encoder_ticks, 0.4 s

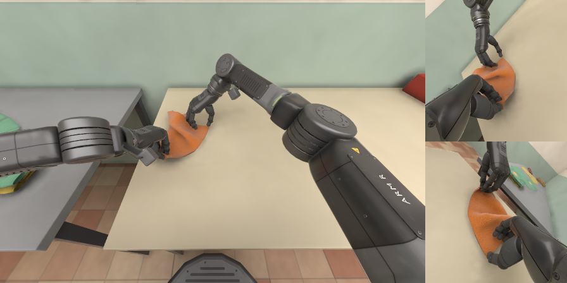R joints 103 1 -80 36 116 -82 -70, 627 43 26, -1 0 -100, -24 97 0, 37, tips 15 21 124, 21 73 125, 4 73 125, -12 74 122, -28 76 109. L joints 115 60 -97 133 59 -63 60, 478 158 36, 9 -4 -100, -93 36 -10, 1, tips 15 -37 125, 20 -53 126, 4 -53 125, -12 -47 122, -28 -49 109. Torso joints 135. Base. Head 0 34. Camera 203 2 404, 66 0 -75, 0 -100 0
3221,2062,1142,2463,3366,1110,1251,37,15,21,124,21,73,125,4,73,125,-12,74,122,-28,76,109,3352,2735,943,3563,2720,1331,2736,1,15,-37,125,20,-53,126,4,-53,125,-12,-47,122,-28,-49,109,135,0,0,2048,2047,2440

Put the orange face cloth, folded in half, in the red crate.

3207,2069,1142,2480,3356,1125,1251,38,15,21,124,21,73,125,4,73,125,-12,74,122,-28,76,109,3352,2735,943,3562,2720,1331,2735,0,20,-72,107,19,-33,117,5,-43,120,-12,-47,122,-28,-50,109,135,0,0,2048,2047,2440
